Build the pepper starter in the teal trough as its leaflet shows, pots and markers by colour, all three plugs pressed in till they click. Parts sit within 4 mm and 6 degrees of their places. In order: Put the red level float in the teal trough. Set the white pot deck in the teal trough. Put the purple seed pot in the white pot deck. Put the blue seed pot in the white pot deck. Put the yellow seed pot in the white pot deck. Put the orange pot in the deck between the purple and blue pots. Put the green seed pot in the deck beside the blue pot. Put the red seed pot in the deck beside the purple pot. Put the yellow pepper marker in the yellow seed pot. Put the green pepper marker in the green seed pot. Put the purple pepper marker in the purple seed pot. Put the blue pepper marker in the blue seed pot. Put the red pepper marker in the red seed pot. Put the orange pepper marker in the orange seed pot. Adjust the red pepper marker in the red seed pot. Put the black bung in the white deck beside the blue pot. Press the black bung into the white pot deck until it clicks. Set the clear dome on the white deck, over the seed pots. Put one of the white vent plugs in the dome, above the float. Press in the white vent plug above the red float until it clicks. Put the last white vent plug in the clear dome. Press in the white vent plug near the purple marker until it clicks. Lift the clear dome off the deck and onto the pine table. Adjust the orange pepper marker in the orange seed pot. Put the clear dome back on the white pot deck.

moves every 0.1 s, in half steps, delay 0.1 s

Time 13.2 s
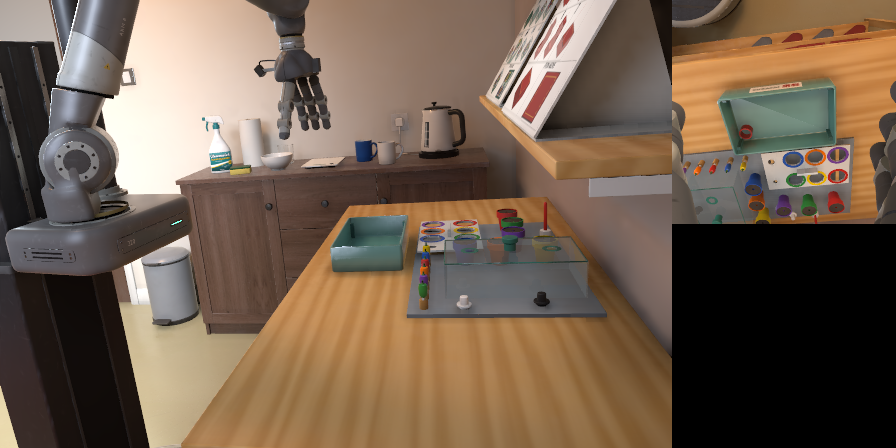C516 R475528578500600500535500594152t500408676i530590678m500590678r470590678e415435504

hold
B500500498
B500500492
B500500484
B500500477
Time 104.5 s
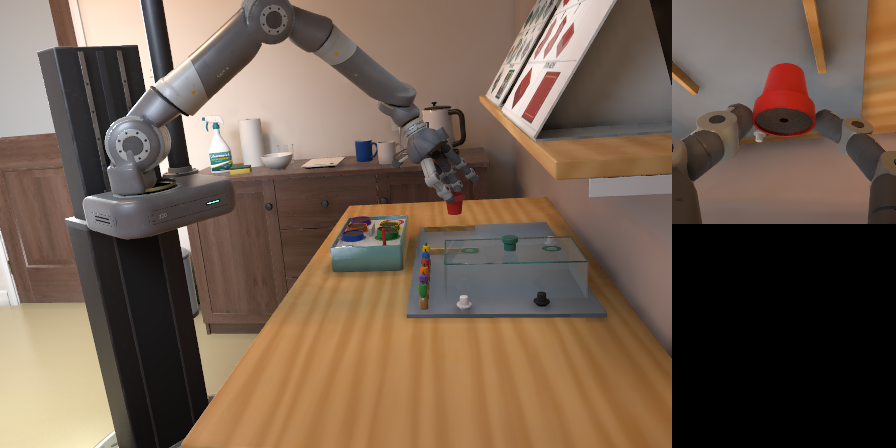C516 R563578584542586471553502585047t500463676i530616665m500534678r470610669e464465558

R397490507500532503500
R398492505499530502500
R402494506499526502500
R414502507499522502500
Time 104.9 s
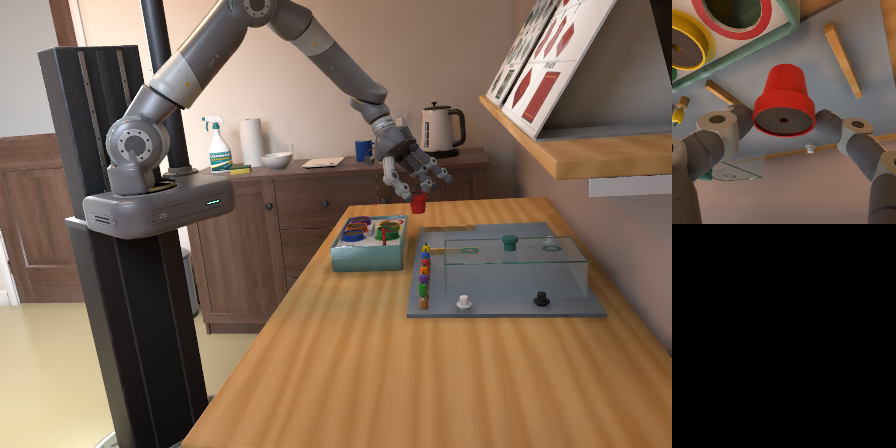C516 R540576585534586463571502570047t500463676i530616665m500534678r470610669e455456561

R439512504500514503500
R468522503500508503500
R487520500
hold
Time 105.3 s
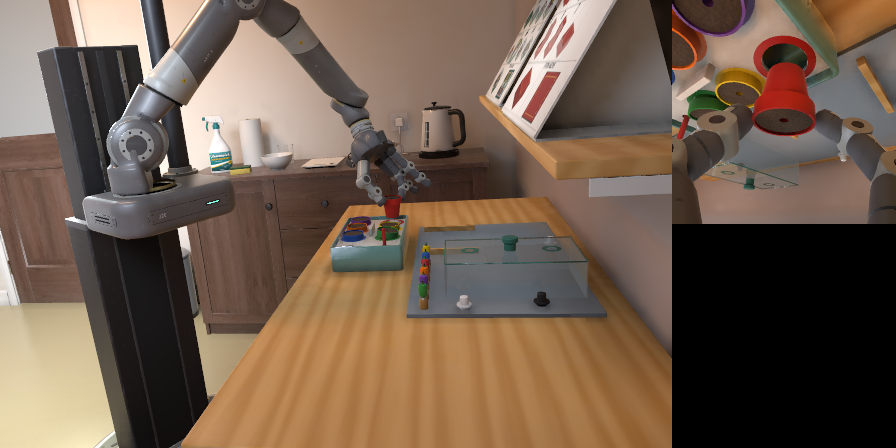C516 R526578586529587459579502561047t500463676i530616665m500534678r470610669e451454564

R498502499499500502500
R500500500
hold
R500504500
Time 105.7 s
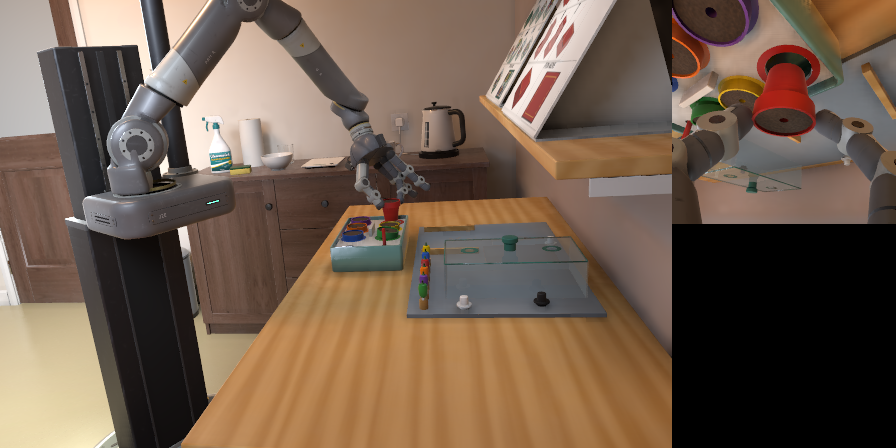C516 R526579586528587459579503561047t500463676i530616665m500534678r470610669e451454564

R501514498
R501524498
R500532500
R500532500
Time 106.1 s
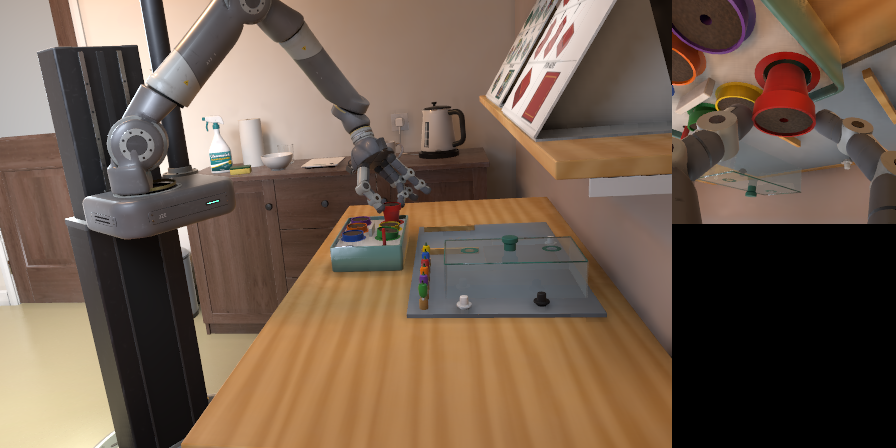C516 R526582586528587459579503561047t500463676i530616665m500534678r470610669e453456565

R500526500
R500516500
hold
hold
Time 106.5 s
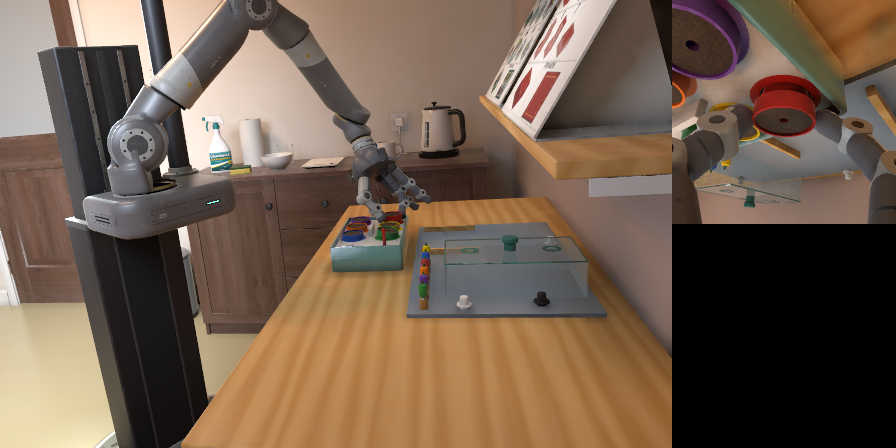C516 R526588586528586459579503561047t500463676i530616665m500534678r470610669e456459566

hold
Rt500502500m500498500r500504498
Rt500499500m500499500r500501500
R500500500t500498500m500502500
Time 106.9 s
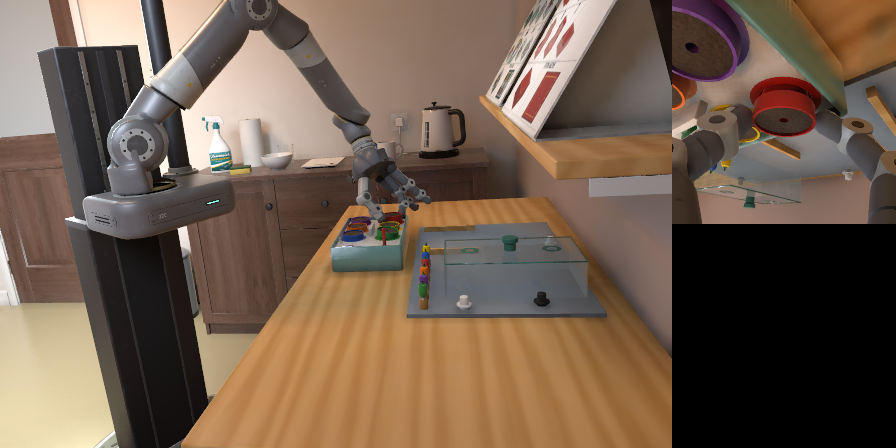C516 R526588586528587459579503561048t500463676i530616665m500534678r470611668e456459566

Rt500497500m500503500r500497502
Rr500496503
Rt500498500i500502498m500502500r500502499
Ri500505496r500510493
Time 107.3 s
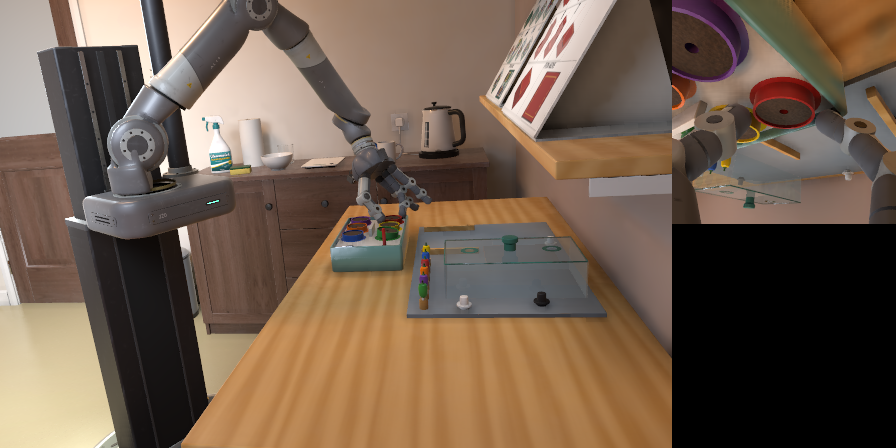C516 R526588586528587459579503561053t500461676i530616665m500537678r470609670e456459566

Ri500507494r500508494
Ri500506494r500506495
Ri500504497r500505496
Ri500505496r500505496
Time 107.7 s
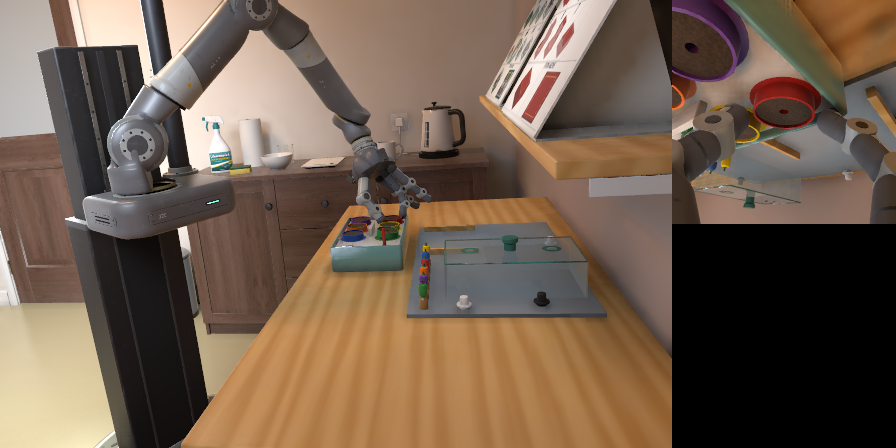C516 R526588586528587459579503561054t500460676i530620661m500538678r470615665e456459566

hold
Ri500502498r500505496
R500494500r500505495
R500482500r500505495
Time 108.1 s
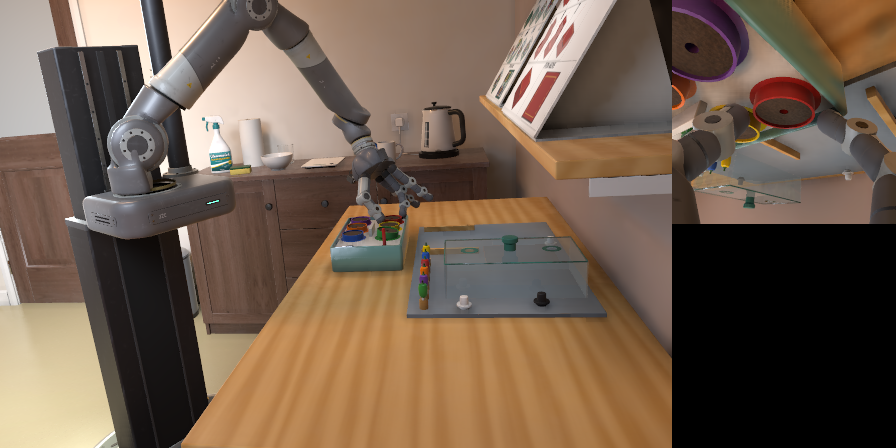C516 R526588586528587459579503561054t500460676i530624658m500538678r470620662e456459566

R497472498502500501500t500505500m500495500
R493468490505502504500
R489474479511504509500t500505500m500495500
R486484466516508515500i500502498m500497499r500504496
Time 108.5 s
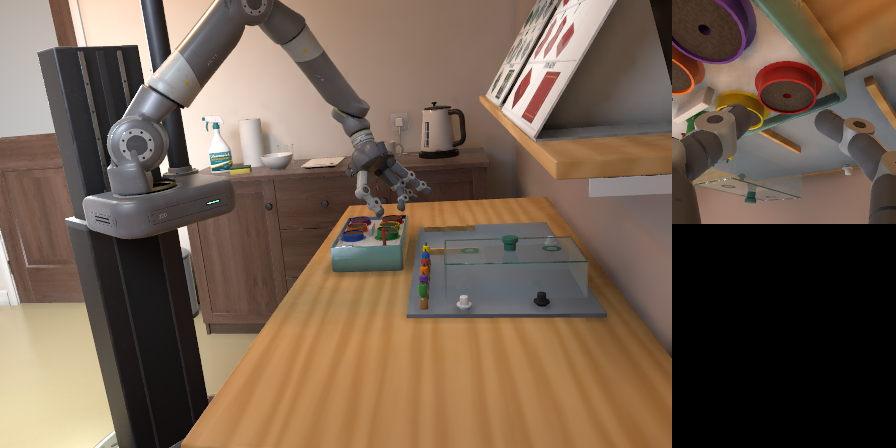C516 R525583585527588460579503561048t500463676i530622659m500534678r470620661e453455563

R483488459521510519500t500503499i500499501m500495499r500502498
R482490458527512521500i500502498m500497500r500505496
R480492460529514522500t500503499i500500499m500496499r500503497
R482494461530512520500t500500501i500504496m500502501r500508493
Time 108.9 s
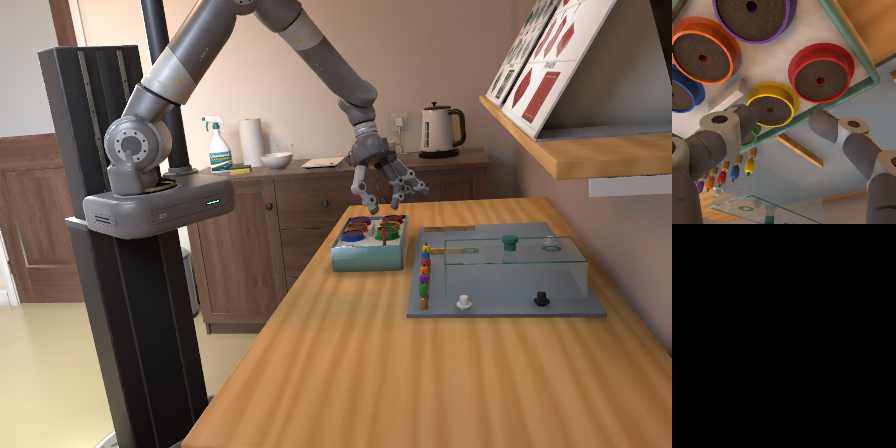C516 R521580577513595473583504556040t500466675i530621660m500530677r470618662e451451551

R484496462530512520500r500505496
R484496462530512520500t500499501i500505496
R484496465530512520500i500505496m500501500
R484496465530512520500i500505496
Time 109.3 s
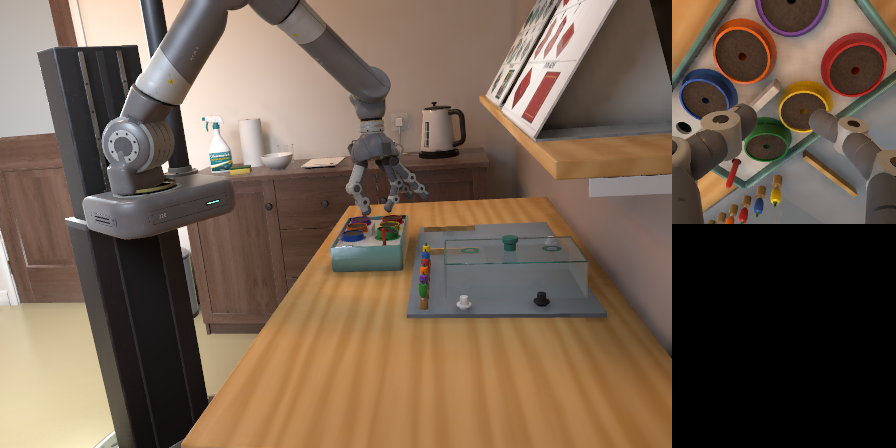C516 R517579570497600494587505549042t500466676i530621660m500531678r470624658e450450535

R484496462530512520500i500502498
R480496460531512519500
R480498460531512519500
R479498459531512519500e498528420
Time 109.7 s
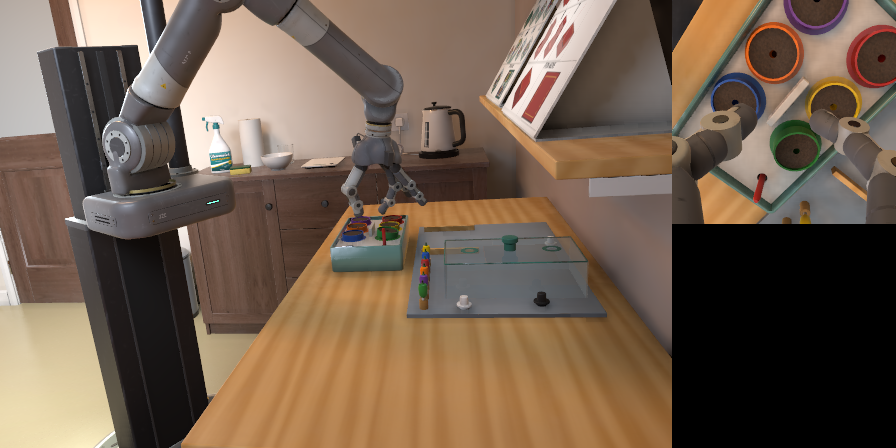C516 R513578562484597517590508543042t500466676i530624657m500531678r470625657e450453520

R480502460531510516500e497530422
R480506460526508512500e495530434
R483514469519506512500
R489522481510504507500
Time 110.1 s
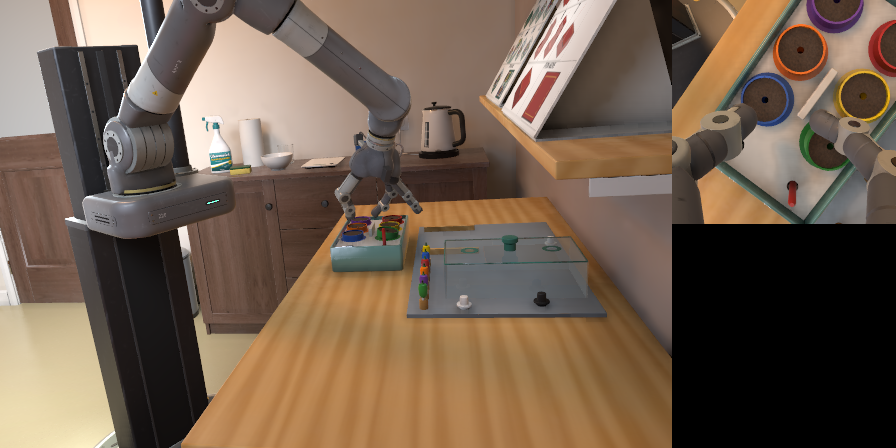C516 R508578554475589539592509538042t500466676i530625657m500531678r470625657e449459504

R496520492503502502500
hold
R500502500
hold
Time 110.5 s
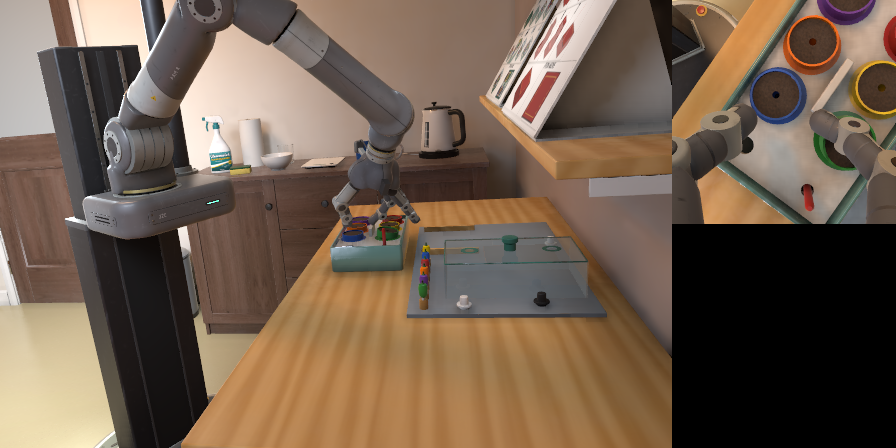C516 R507581551473586543592510537042t500466676i530625657m500531678r470625657e450462500

hold
R500504500
R503510500
R504514501
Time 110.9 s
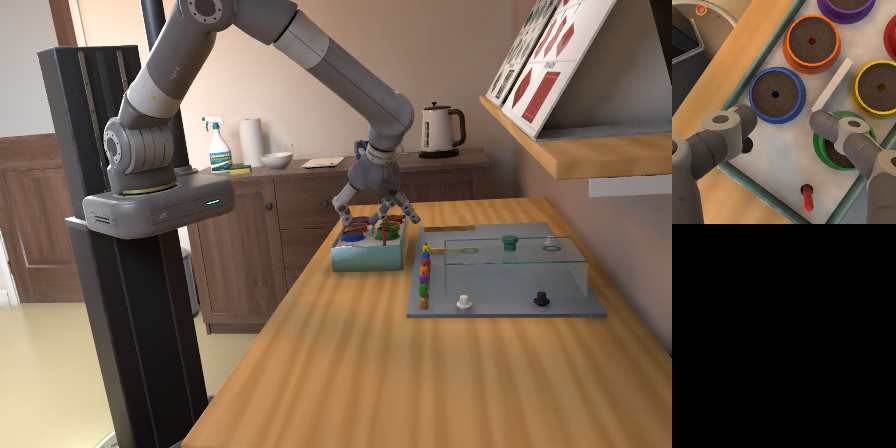C516 R507582551473586543592510537042t500466676i530625657m500531678r470625657e450462500

R504512501
R500510500
R497508500
R497506500
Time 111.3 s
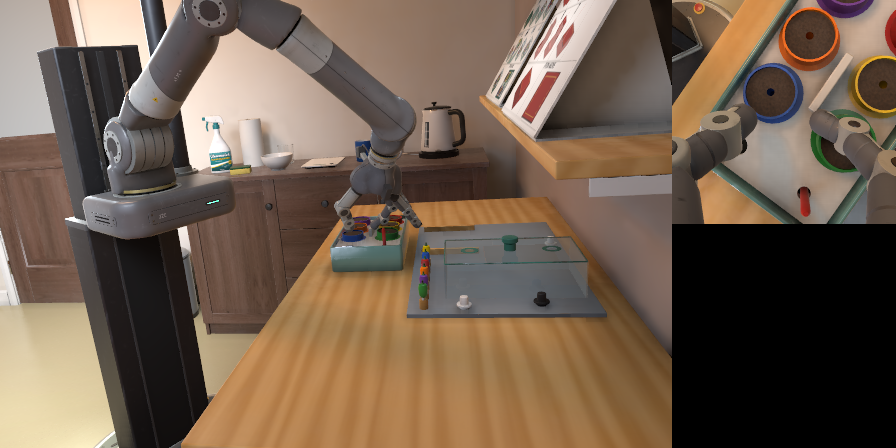C516 R507585552473586543592510537042t500466676i530625657m500531678r470625657e451464500

R497506500
R494504501
R494502501
R493502502
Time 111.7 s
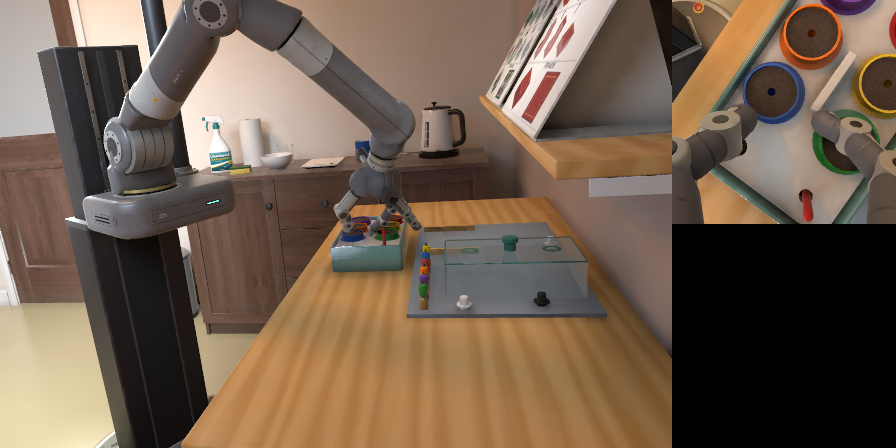C516 R507586552473586543592510537044t500466676i530625657m500533678r470625657e451464500

hold
Rm500497500
Rm500496500
hold
Rm500495500
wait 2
R499500502m500495499
Rm500494499
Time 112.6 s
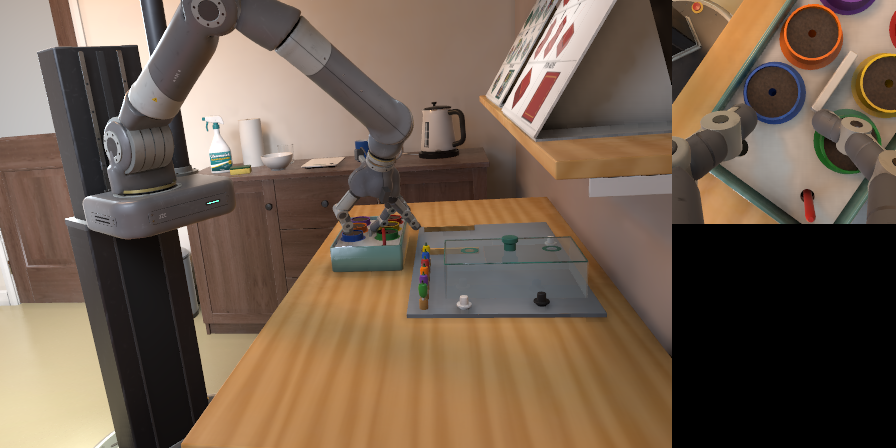C516 R507586552474586543593510537044t500466676i530625657m500533679r470625657e451464500

hold
R497498500
R497496500
R497492500m500494499
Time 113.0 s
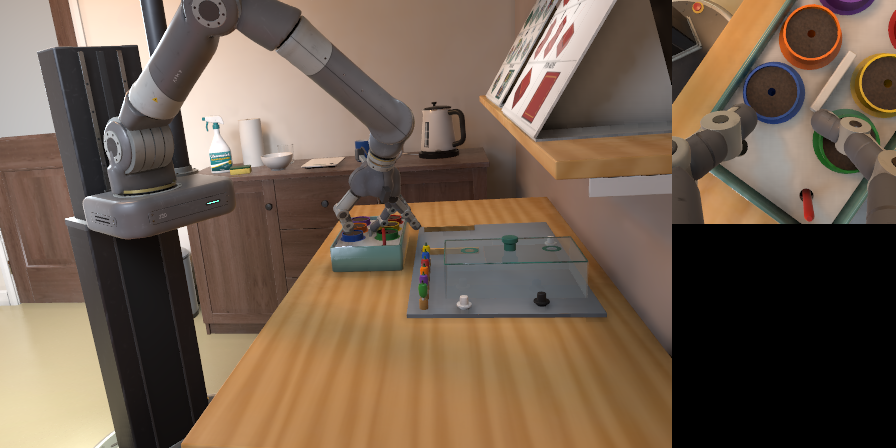C516 R507585552474586543593510537043t500466676i530625657m500533679r470625657e451464500

R497490500
R497488500
R497490500m500498499
R500492500m500503500
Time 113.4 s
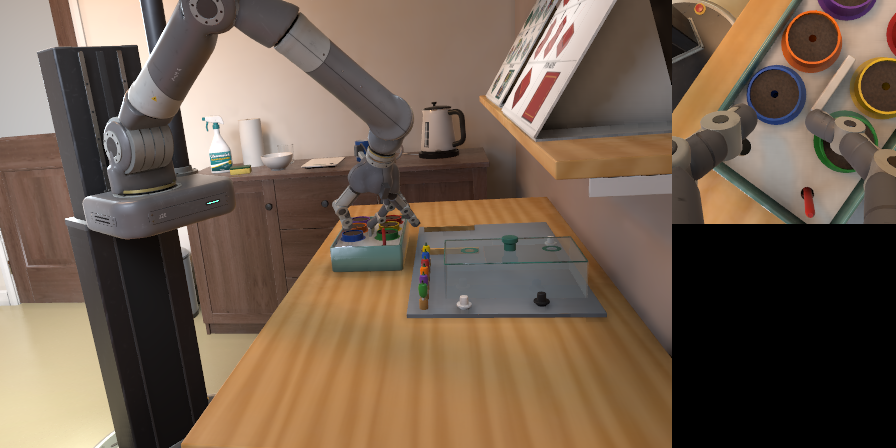C516 R506583552473586543592510537038t500466676i530625657m500527678r470625657e450463500

hold
Rm500504501
hold
R500498500t500505500m500496501
R501486498t500506500m500495500
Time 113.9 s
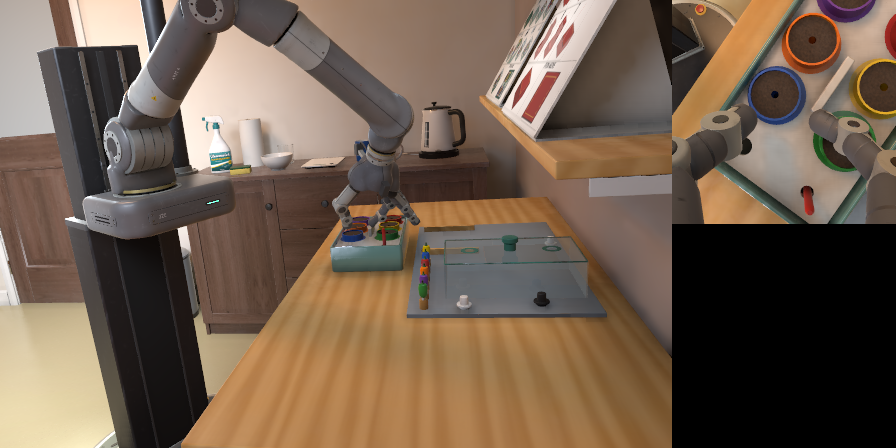C516 R507583552473586543592510537042t500466676i530625657m500531678r470625657e450463500

R506474495498502499500m500494500
R525466481492508494500t500506500m500494500
R543466470484514491500t500502499i500499500m500496499r500499500
R555476461477518490500t500504499i500495504m500495498r500496503
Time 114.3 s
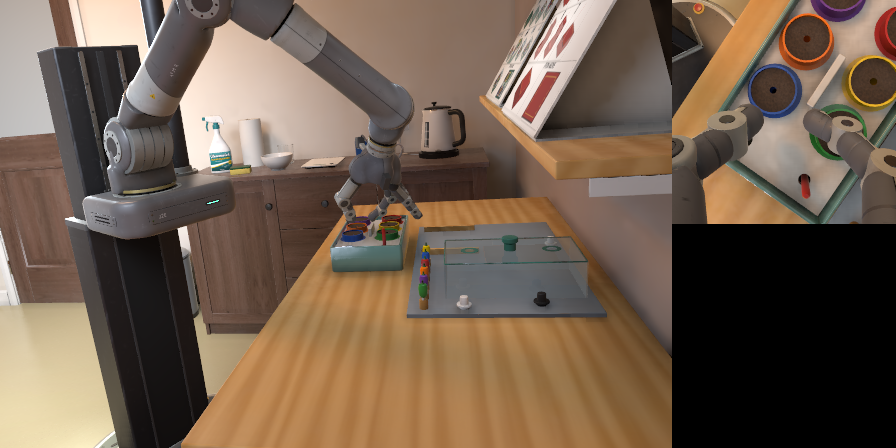C516 R509578550476588542594509534030t500472676i530625657m500525678r470625657e448459502

R559488459473520489500t500502499i500501500m500497499r500500499
R560498461473522489500t500503499i500497503m500496499r500497503
R560504461471522488500t500502500i500495504r500496503
R559510459470522490500t500500501i500502499m500502501r500502499
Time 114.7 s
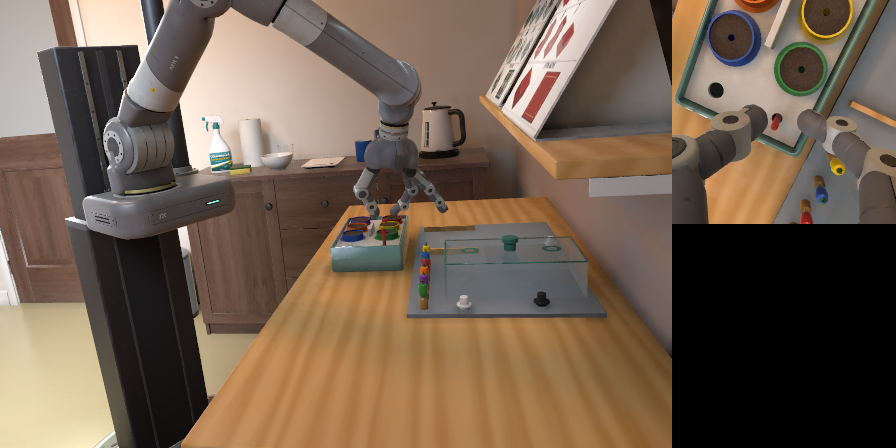C516 R522575541488596527598507518022t500475675i530623658m500521677r470622658e448456509

R560514461470522492500t500501500i500502499m500499500r500501499
R556528463472518494500t500500501i500505496m500503501r500504497
R550538468476514495500
R531538479485510496500
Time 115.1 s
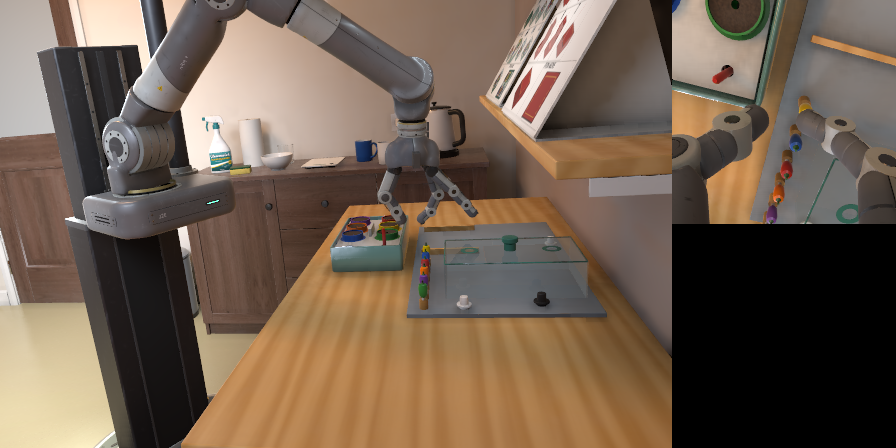C516 R535578531496600507600504501021t500476676i530624658m500520677r470623659e454458517

R514532491491504498500
R504518498
R500506500
hold
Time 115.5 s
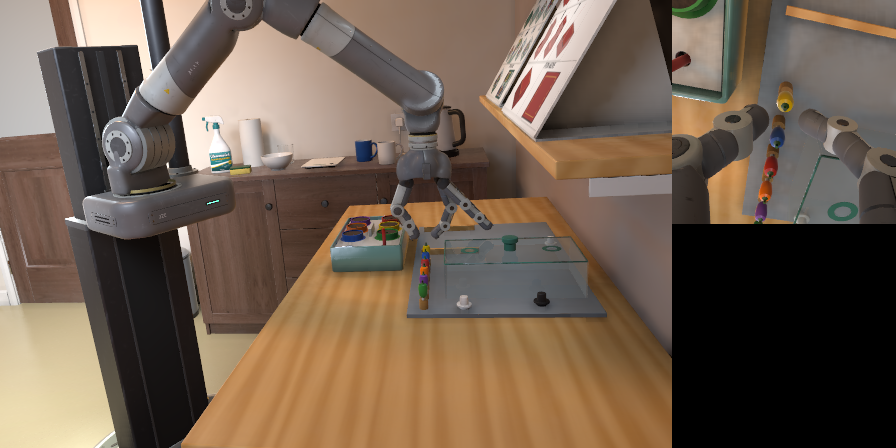C516 R540585528498600500600502496023t500476676i530624657m500522678r470625657e459462519

hold
R500510500
R500520500
R500528500
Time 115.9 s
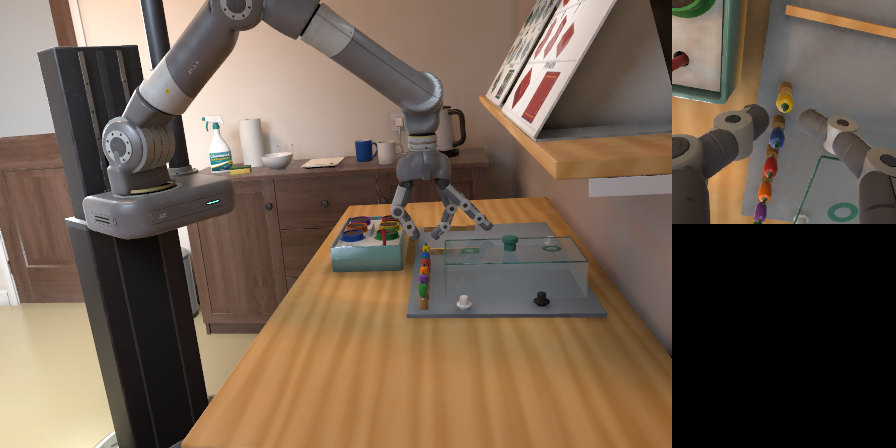C516 R540586528498600500600502496023t500476676i530624657m500522678r470625657e459462519

R500530500t500501499
R500526500t500504499i500499501m500496499r500498501
R500522500t500501500i500500499m500498500r500500499
Rt500503499i500499501m500497499r500499500
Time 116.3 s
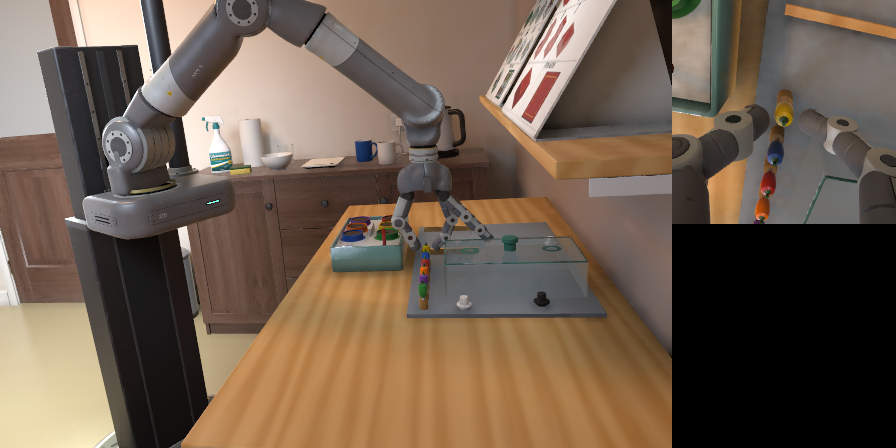C516 R540592528498600500600502496022t500477676i530624657m500522678r470624658e462465519

Rt500499500i500501499m500501500r500502498
Ri500504496
R498500499t500504501i500503497m500497501
Rt500504501i500502498m500497501
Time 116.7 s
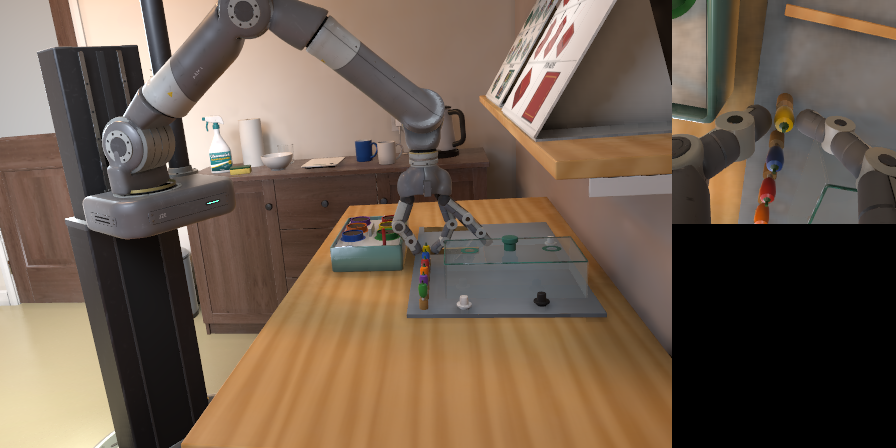C516 R540593528498600500600502496019t500478675i530623659m500520677r470624657e462466519

R500500500t500504500m500496500
Rm500499500
Rt500503498i500501499m500495498r500498502
Ri500499501r500496504
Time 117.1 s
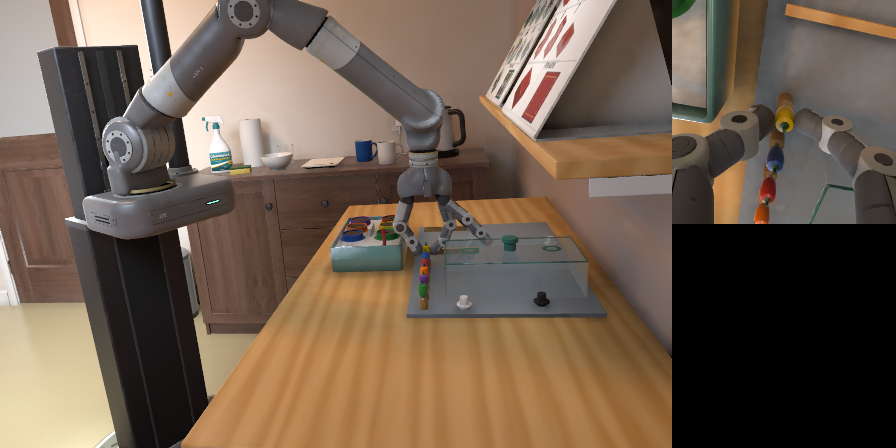C516 R540594528498600500600502496015t500480676i530622660m500518678r470624657e462466519

Rt500503499i500497502r500495505
Ri500497502r500493506
Rr500492506
Ri500495504m500495499r500495504
